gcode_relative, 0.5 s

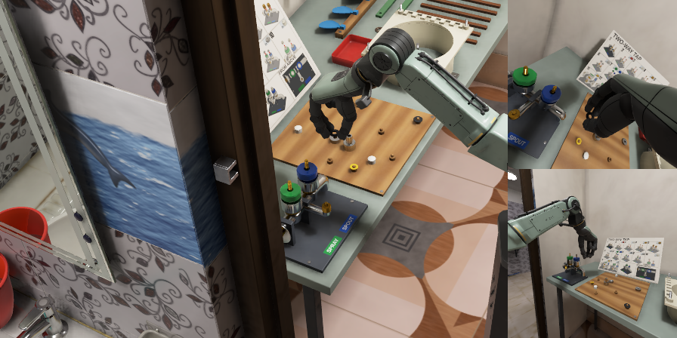R 272 438 157, 1 0 -100, 40 92 0, 15, tips 19 38 149, 31 70 150, 8 73 150, -13 49 74. Camera -1084 283 1347, 71 18 -68, 15 -98 -10

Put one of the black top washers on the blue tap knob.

G91 G1 X-79.9 Y44.3 Z18.4 A0.0 B0.0 C0.0 S0.1
M100 (thumb) 0.7 1.1 -0.3
